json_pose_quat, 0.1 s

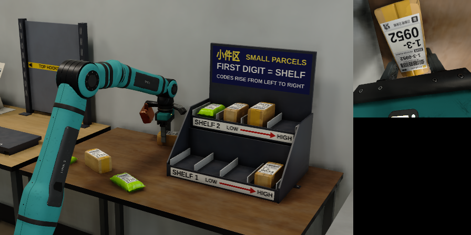R 852 122 31, 0 0 -100, -91 -42 0, 57. Camera -677 -1233 734, 73 62 -29, 65 -76 0
{"arm": {"position": [0.852, 0.122, 0.031], "rotation": [0.002, 0.841, -0.541, 0.001], "gripper": 0.057}}

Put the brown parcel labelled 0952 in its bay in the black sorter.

{"arm": {"position": [0.852, 0.122, 0.044], "gripper": 0.047}}
